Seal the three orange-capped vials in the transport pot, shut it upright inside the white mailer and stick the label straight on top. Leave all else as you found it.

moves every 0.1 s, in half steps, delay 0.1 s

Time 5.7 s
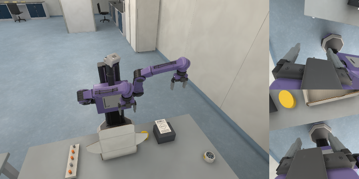C537 R488685428500600500403500475094e411658444 L587665475500600500403500476094e511643489

hold
R500498500 L500498500
R500490500e500490500 L500490500e500490500
R500480500e500480500 L500480500e500480500
R500468500e498468499 L500468500e498468499
R500458500e498458499 L499458502e498458499
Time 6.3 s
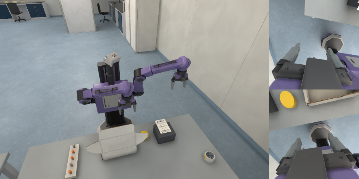C537 R488682428500600500403500475094e411657444 L587663475500600500403500476094e511642489

R500448500e500450500 L500448500e500450500
R500440500e502444504 L500440500e502444504
R500434500e503442506 L500434500e505442508
R500438500e501442505 L500438500e503444506
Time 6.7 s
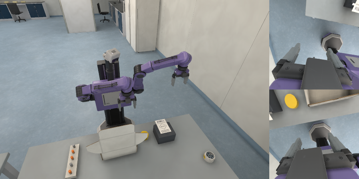C537 R488673428500600500403500475094e411648444 L587654475500600500403500476094e512634489

R499444502e499446502 L500444500e501446503
R499448502e498448499 L498448499e500448500
R498448499e500448500 L498448499e500448500
R498446499e502448501 L499446502e500448500
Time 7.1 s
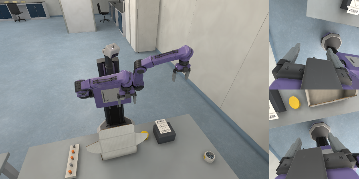C537 R488663429500600500403500475094e411639445 L587644475500600500403500476094e512624490

R500448500e500448500 L499448502e500448500
R500448500e500448500 L500448500e500448500
R500450500e500448500 L500450500e498448499
R500448500e500448500 L500448500e500448500
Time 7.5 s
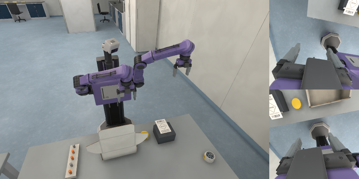C537 R488654428500600500403500475094e412629445 L587634475500600500403500476094e512615490

R500450500e498448499 L500450500e498448499
R500448500e500448500 L500448500e500448500
R500448500e500448500 L500448500e500448500
R500446500e500448500 L500446500e500448500
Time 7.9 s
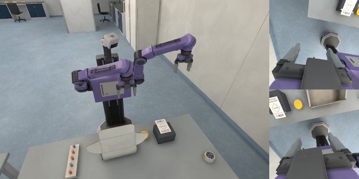C537 R488645428500600500403500475094e411620445 L587625475500600500403500476094e512606490

R500448500e500448500 L500446500e500448500
R499450502e498448499 L499448502e498448499
R500450500e498448499 L499448502e500448500
R500448500e498448499 L500450500e498448499
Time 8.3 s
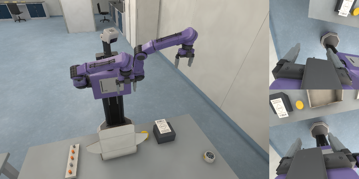C537 R488636428500600500403500476094e412611445 L587616475500600500403500476094e512597490

R500446500e500448500 L500448500e500448500
R500448500e500448500 L500448500e500448500
R500448500e498448499 L500448500e498448499
R500454500e496450495 L498452499e496450495
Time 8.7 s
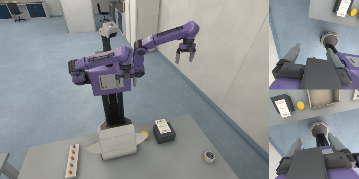C537 R488626428500600500403500475094e412602445 L587607475500600500403500476094e512587490

R499462502e495456492 L498462499e493454491
R498474499e497468494 L498474499e495468492
R498486499e498482496 L500486500e498482496
hold
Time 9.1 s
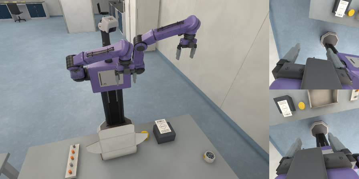C537 R488620428500600500403500475094e411594444 L587601475500600500403500476094e511579489

hold
hold
hold
R464524509
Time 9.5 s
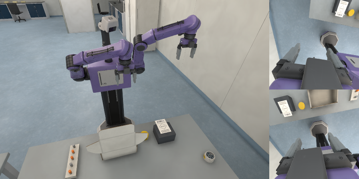C537 R488620428500600500403500475094e411593444 L587600475500600500403500476094e511579489

R428550516
R400572520
R392574522
R394574523
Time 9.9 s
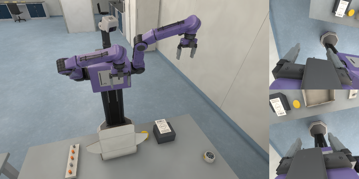C537 R477629431500600500403500475094e399596438 L587600475500600500403500476094e511579489

R401570523
R432550518
hold
hold
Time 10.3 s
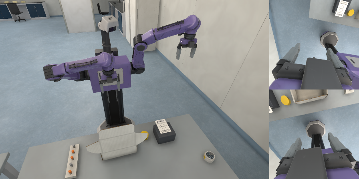C537 R461640434501600499403501476094e380603433 L587600475500600500403500476094e511579489

R500500500
hold
hold
R499500497
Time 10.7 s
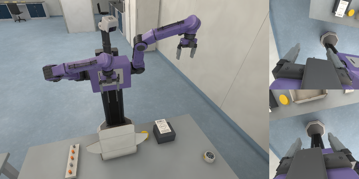C537 R461640434500600500403500475094e379604433 L587600475500600500403500476094e511579489

R501500494497504498500
R505500487493508496500
R509500477489512491500
R512500468486516489500
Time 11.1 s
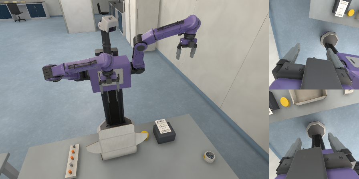C537 R462640433501600498402501478094e379604433 L587600475500600500403500476094e511579489

R514500460483520485500
R518500453481524482500e487500502
R521496445476528477500e484498504
R523492437474532473500e480496507
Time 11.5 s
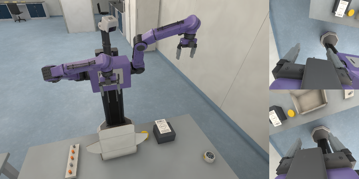C537 R464640426510599487401508490094e378605432 L587600475500600500403500476094e511579489

R526486432473534468500e480500507
R529480427471536462500e478500506
R529472424473538456500e475502506
R530462422471538451500e473502507
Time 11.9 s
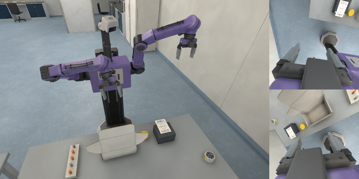C537 R469638414524592467404527508094e374604433 L587600475500600500403500476094e511579489

R530454425472536444500e470502508
R534446427474534438500e470502508
R534438434479530434500e467504509
R533430443482524429500e466506510
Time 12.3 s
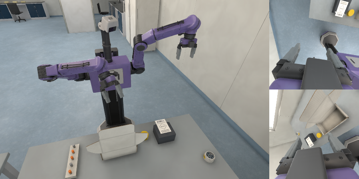C537 R475630400542573447422559521094e370604435 L587600475500600500403500476094e511579489

R530424453484518425500e465506512
R529418466487510423500e462506513
R529414482493500422500e462506513
R528412500498490420500e462508513
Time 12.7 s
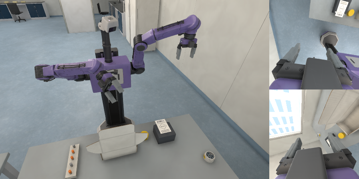C537 R480617392562545436458588521094e364605436 L587600475500600500403500476094e511579489

R525412521503480423500e461510514
R522412545509468426500e460510516
R517414573510454432500e459512518
R513420600511442442500e458512520
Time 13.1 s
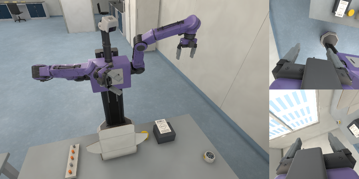C537 R485601397583512446499598521094e358607439 L587600475500600500403500476094e511579489

R503428625511432453500e461514519
R492440644508424467500
R478454659505420480500e463514520
R462472668499418490500e465514521
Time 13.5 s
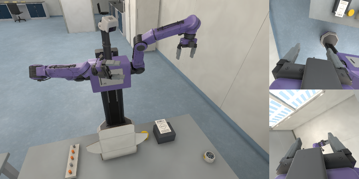C537 R485589418598490483515594530094e351608442 L587600475500600500403500476094e511579489

R448494671495418504500e465514521
R435514666491422516500e466514522
R422536656488426525500e469514521
R412556641484432535500e472516520
